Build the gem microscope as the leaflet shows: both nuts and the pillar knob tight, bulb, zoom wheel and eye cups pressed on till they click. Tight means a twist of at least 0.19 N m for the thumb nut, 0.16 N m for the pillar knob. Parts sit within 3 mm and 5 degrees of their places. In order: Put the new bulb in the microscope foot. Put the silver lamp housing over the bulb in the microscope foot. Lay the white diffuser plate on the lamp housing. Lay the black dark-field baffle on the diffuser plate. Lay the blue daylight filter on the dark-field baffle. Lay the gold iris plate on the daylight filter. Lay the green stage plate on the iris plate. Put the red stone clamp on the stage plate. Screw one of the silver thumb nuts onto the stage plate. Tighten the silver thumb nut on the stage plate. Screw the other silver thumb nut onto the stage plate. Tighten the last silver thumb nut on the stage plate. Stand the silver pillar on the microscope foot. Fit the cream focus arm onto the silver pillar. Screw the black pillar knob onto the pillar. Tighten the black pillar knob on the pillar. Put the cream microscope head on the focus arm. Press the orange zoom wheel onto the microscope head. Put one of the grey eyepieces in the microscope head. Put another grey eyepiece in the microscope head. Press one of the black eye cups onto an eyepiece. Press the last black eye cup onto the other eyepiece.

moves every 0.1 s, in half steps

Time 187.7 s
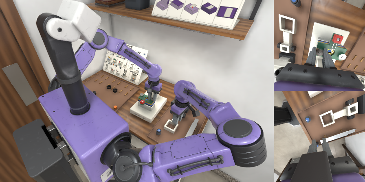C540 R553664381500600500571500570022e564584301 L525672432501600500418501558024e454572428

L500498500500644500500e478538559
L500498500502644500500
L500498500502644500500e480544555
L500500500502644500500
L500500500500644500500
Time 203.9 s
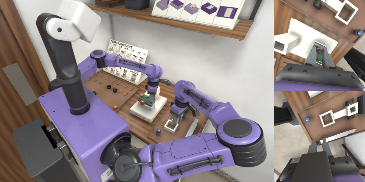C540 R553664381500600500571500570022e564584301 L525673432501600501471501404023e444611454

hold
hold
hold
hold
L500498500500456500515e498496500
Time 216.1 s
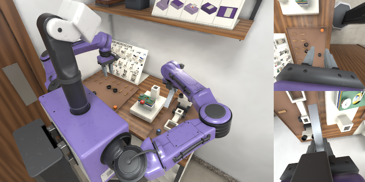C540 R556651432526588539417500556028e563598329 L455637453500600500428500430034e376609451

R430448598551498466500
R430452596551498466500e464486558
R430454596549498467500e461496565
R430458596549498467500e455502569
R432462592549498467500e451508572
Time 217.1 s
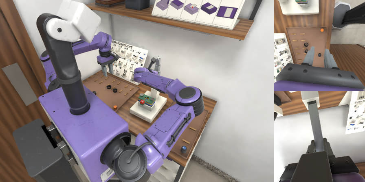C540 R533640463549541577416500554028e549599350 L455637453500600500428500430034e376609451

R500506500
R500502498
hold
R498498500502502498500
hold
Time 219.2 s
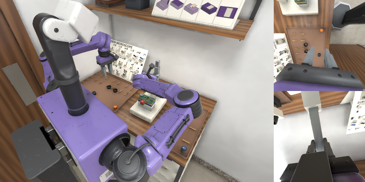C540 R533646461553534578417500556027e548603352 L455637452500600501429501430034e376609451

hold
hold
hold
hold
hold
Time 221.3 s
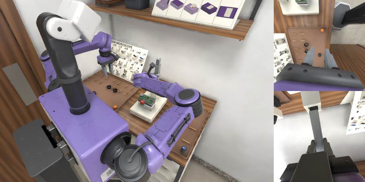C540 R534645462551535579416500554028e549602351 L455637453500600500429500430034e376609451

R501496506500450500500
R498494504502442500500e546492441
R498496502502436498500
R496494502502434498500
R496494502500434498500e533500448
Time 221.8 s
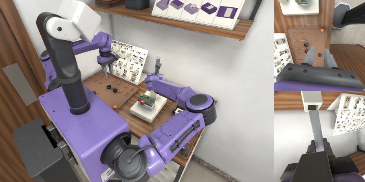C540 R533644464518534592402500519028e557600341 L455637453500600500429500430034e376609451

R496496500500436500500
R496496498500436500500e517502472
R498498498502436500500
R498496496502436500500e487472507
R498498496502436500500
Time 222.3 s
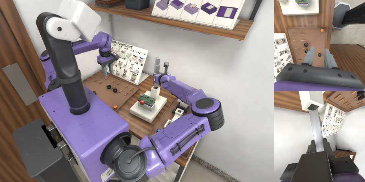C540 R533645464477535591403500475028e559598336 L455637453500600500428500430034e376609451

R498494496502436500500e457460545
R500494496502436500500e450476560
R501496494502436500500e445496570
R503496492502438500500e446522578
R503496492502440500500e444546580
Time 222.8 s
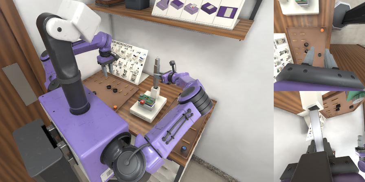C540 R533645464444535575420501440028e550595347 L455637453500600500428500430034e376609451

R501496492500446500500e443566583
R499498492500456500500e447572568
R495496494500468502500
R494494497502480502500
R494496497
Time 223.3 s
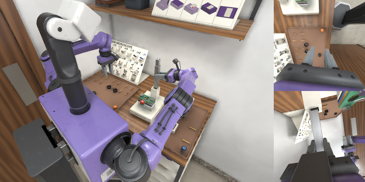C540 R533645462423535553444500417028e541607359 L455637453500600500428500430034e376609451

hold
hold
hold
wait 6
R500500498500500504500
R502502498e492504505
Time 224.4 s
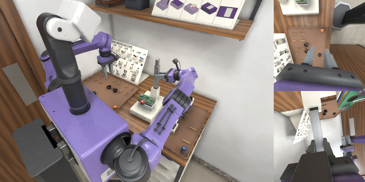C540 R533645462421535551445501416028e540609360 L455637453500600500428500430034e376609451

R502506498
R502506498
R500510498500500502500
R498516498
R498526498e491516507
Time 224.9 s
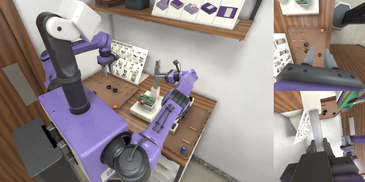C540 R533647462421533551445500416028e539610361 L455637453500600500429500430034e376609451

R500536498e489522507
R500542498e489530507
R500544498
R498546498
R500548498
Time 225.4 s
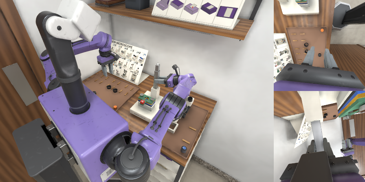C540 R533656462421533551445500416028e538616362 L455637453500600500429500430034e376608451

R500548498
R500548498
R500544498
R498536496e486560498 Le502504500
R496526496
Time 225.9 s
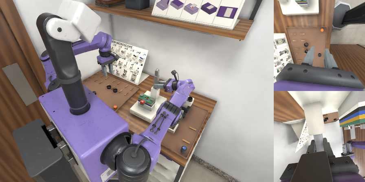C540 R533665462421533552445500416028e535630362 L455637453500600500428500430034e376609451

R495516494
R495510494
hold
hold
hold
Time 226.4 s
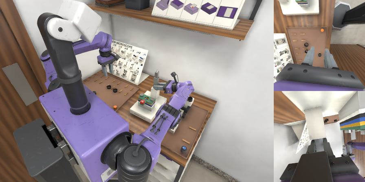C540 R533668462421533552445500417028e535632362 L456637453500600500428500430034e376609451

hold
R495498494498500500515e496516500
R496498496498500500508e496514498
Re496510500
hold
R504500498
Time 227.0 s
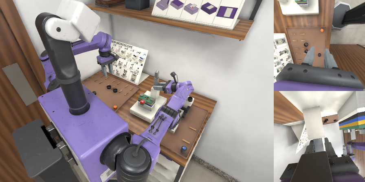C540 R532668461421534552445499417036e534634362 L455637452500600500429500430034e376609451

R510498495e510488501
R521494488e522458498
R532486476e538420494
R532480462e541386491
R517476450e536362484
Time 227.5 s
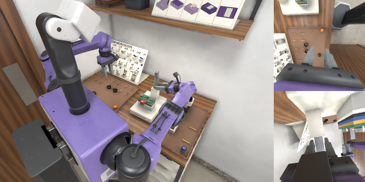C540 R537666459421533552445499417036e538625361 L455637453500600500428500430034e376609451

R502476441e528360477
R490478445e520388478
R487482453500498500500
R488488467
R494494479
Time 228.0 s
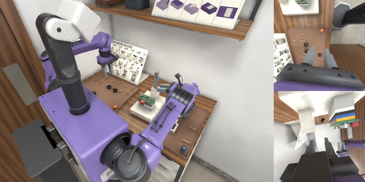C540 R536662449421533552445500417036e542603357 L455637452500600500428500430034e376609451

hold
hold
hold
hold
B500500498
B500500487
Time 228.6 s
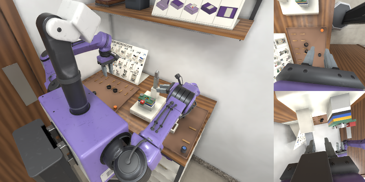C540 R536662448421533552445500416036e543602357 L455637453500600500428500430034e376609451

B500500470
R504500498 L504500498 B500500454
R506500495 B500500448
B500500452
B500500467
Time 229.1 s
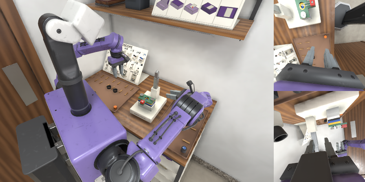C540 R553662432429533563433500425036e545602342 L474637449500600500419500442034e394609460

hold
R492498505 L492500505
hold
hold
hold
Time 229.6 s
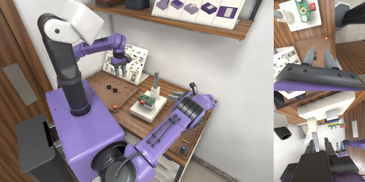C540 R554662431431534564432500427036e545602339 L475637449500600500418500443034e397609461

hold
hold
hold
R506490485496500496500 L506496485500490500510
R516482464491500491500 L520494466500478500500
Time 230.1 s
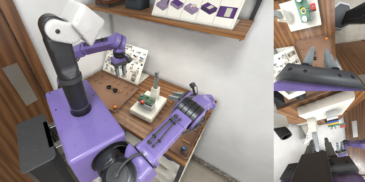C540 R554662430431533564432500427036e545601339 L476637449500600500418500443034e397609461

R536482428484500482500 L541508437500458500500
R549490398477500474500 L557526415500442500500
R559498377473500471500 L572542404500430500500
R564504368468500467500 L582550403500424500500
R568506364466498467500 L590556406500420498500
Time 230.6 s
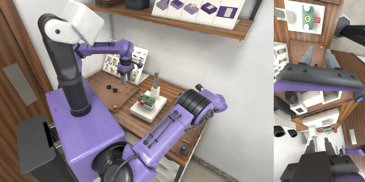C540 R563660412439553558431500427036e544586332 L487642434499600501445500417044e411603464

R569506362466498465500 L599558413500418498500e623472501
R569504360466498465500 L606556420500418498500e630476492
R569504360466498465500 L613556429500418498500e635482481
R569504360466500465500 L620556439500420498500
R569504360466500465500 L625556448500422496500
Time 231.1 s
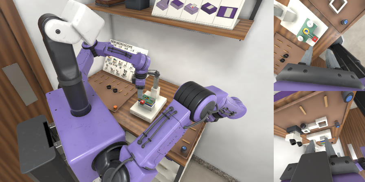C540 R576661388452575545432501427036e540574326 L505652420499600500492500400044e437597462

R569502360464500466500e470468499 L628554458500422496500
R571502359464498466500e467476514 L631552468500424496500
R571502359464498466500e466484524 L634550477500426496500
R571500359466498465500e471492525 L637548485500430496500
R571500359466500465500e476496523 L638548493500432498500
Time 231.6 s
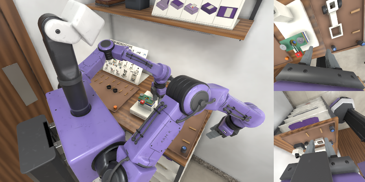C540 R592662357474594524432500427036e534569327 L534663413499600500546500411044e461597452

R571498359466500465500e482500520 L637548499502434498500
R568498366466500467500e488502517 L633556506502438498500
R563500376468500469500e493504513 L623568507502444496500
R550506402475500477500e499506510 L597588508502456496500
R537512430482500482500 L569600507500470496500
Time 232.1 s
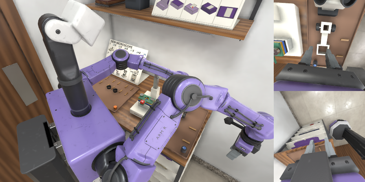C540 R605662332495600505432500427036e532569330 L559675413499600500578501437044e480605437

R522514457 L539594506500482496500
R510514479 L519576504
R503510492 L506552503
R500506496498500498500 L502532502
hold
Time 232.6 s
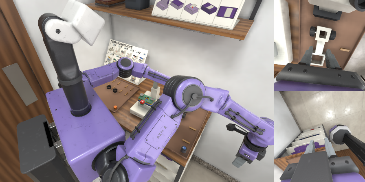C540 R608664327500600500432500427036e533571330 L563689414500600499582500443044e484613432

L500508500502500500500
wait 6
R500500502
hold
hold
hold
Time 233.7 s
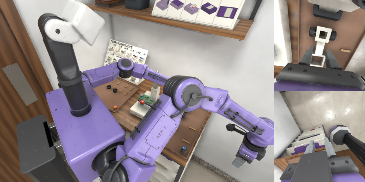C540 R608664327500600500432500427036e533571331 L563690414500600500582500443044e484613432

L502514500
L502528498498500500500e502524498
L502544498
L502550498
L500544500
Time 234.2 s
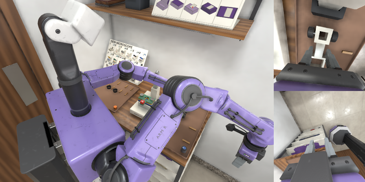C540 R608664327500600500432500427036e533571331 L564695414500600500582500443044e485617431

L500536498
L500524498
L500518498
L500510500
hold
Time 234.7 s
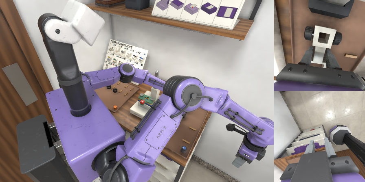C540 R608664327500600500432500427036e533571331 L564701414500600499582500443044e486620430

hold
L498500500500500500460
L498500500500500500460
L500500500500500500471
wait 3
L500498500
L500490500
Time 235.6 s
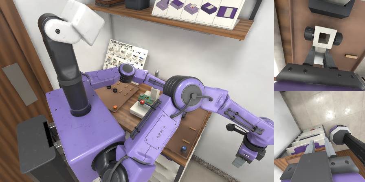C540 R608664327500600500432500427036e533571331 L564701414500600499582500443030e486620430

L500478500
L500462500
L500448500
L498444500
L498450498
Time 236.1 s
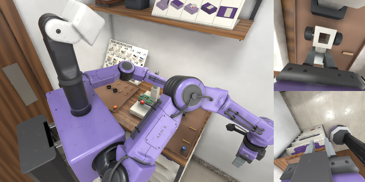C540 R608664327500600500432500427036e533571331 L564695414500600499582500443030e485616431

L498464500
L500474500
Le496500504
hold
hold
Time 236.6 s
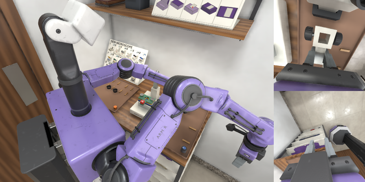C540 R608664327500600500432500427036e533571331 L564690414500600499582500443030e484614432

hold
hold
L496478502
L491454507
L480420520
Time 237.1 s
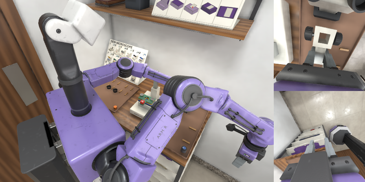C540 R608665327500600500432500427036e533571331 L563686414500600499582500443030e484613433

L467398532
L458382541
L453376545500498500500e447434548
L451376548
L447378552
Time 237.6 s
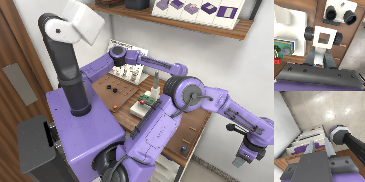C540 R608664327500600500432500427036e533571331 L555664422501600499583499444030e475600442

L444380556
L440382559
L436388563e431452534
L431394568500498500500e427460534
L426402574
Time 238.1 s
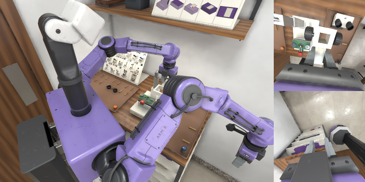C540 R608665327500600500432500427036e533571330 L543642434501600499583499444030e461590449

L422412579
L420428579
L422446577500498502500
L436470563
L453490545
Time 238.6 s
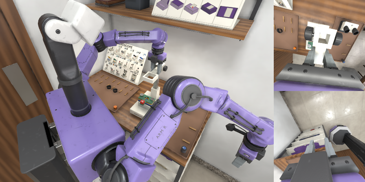C540 R607664327500600500432500427036e533571330 L528631449501600499584499445030e446585455

L473504527
L487508513
L494506505
L498504500
hold
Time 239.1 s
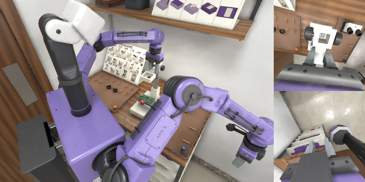C540 R608664327500600500432500427036e533571330 L526633451500600499584499445030e442586456

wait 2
L500498498
L500502496
L498510496e499512506
L498520498
L498522500
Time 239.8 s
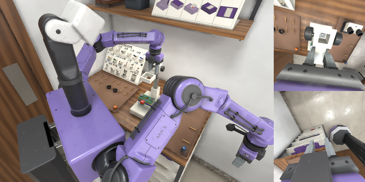C540 R608664327500600500432500427036e533571331 L526634451500600499584499445030e442587457

L500520500
L500518498
L500520498
L498530498
L498538500
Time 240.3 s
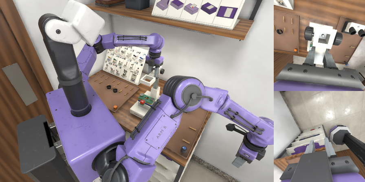C540 R608664327500600500432500427036e533571331 L526639451500600499584499445030e442590458

L498542500
L498540500
L500532500
L500522498
hold
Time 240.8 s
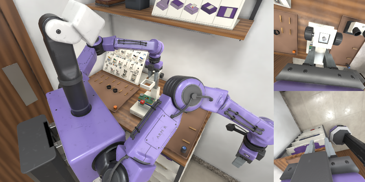C540 R608664327500600500432500427036e533571331 L526647451500600499584499445030e442592459

hold
hold
L498500500500500500515
L498500500500500500508
hold
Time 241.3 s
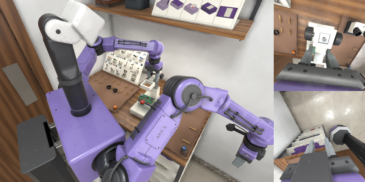C540 R608664327500600500432500427036e533571331 L526647451500600500584499445038e442593459

hold
L500500500
L500492500
L500478500
L500454500
L498428500e499474490
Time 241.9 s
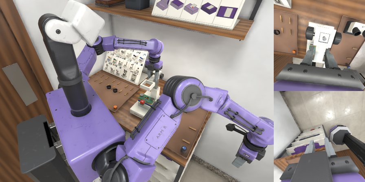C540 R608664327500600500432500427036e533571331 L526645451500600500584500445038e442591459

L494398501500494500500e496462484
L482382504500486500508
L453386511500462500500
L422406523500438500500
L391442530500414500500
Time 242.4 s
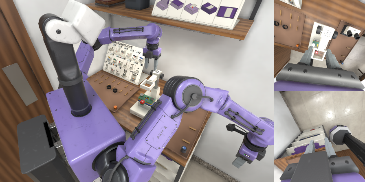C540 R608665327500600500432500427036e533571331 L520624452501600500592499460046e437583456

L371476536500400502500e378490507
L361504539498390502500e368512510
L359522539498388502500e366530511
L361534537498388502500
L365544535498390502500e374572508
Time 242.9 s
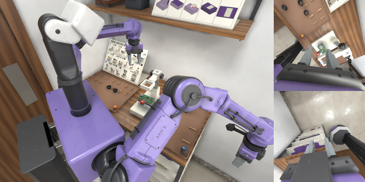C540 R608664327500600500432500427036e533571330 L494623460501600500595498530046e411584457

L367552533498392502500e384606511
L369560534498394502500e396632507
L371566534498396502500e407648498
Re498500500 L375574534500398504500e416654485
L379578533500402504500e424650470
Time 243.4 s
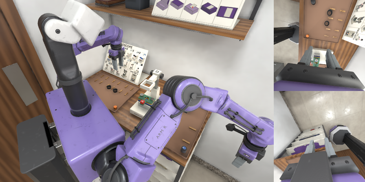C540 R607664327500600500432500427036e533571330 L468634466502600500552499585046e390609458

L381584533500404504500e424632452
L383586533500406502500e418608434
L385590531500406502500e415582421
L385594531500408504500e416560413
L387596530500410504500e422546408
